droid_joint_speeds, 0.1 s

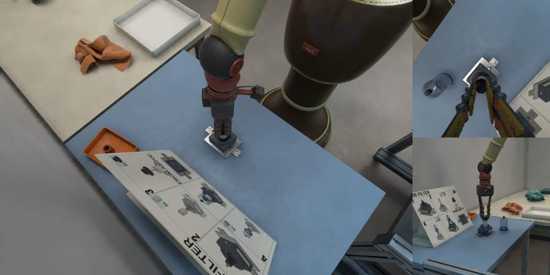R joints 0 32 32 85 1 31 44, 620 -1 110, -1 0 -100, 70 71 0, 20. Torso joints 347. Base. Camera 847 223 717, -25 -35 -90, -72 69 -6

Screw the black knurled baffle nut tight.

[0.03, 0.01, -0.01, -0.02, 0.12, 0.04, 1.18, 1.00, 0.000, 0.000, 0.000, 0.00]
